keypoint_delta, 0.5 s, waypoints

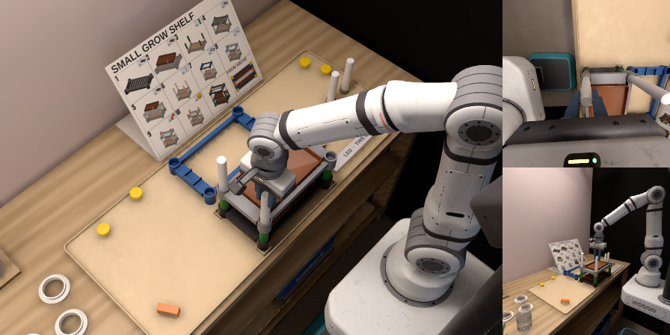R 36 1050 618, 0 100 0, -77 0 64, 21. Base. Camera 1286, 0 83 55, 100 0 0

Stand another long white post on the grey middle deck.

R500501500510499492490499508
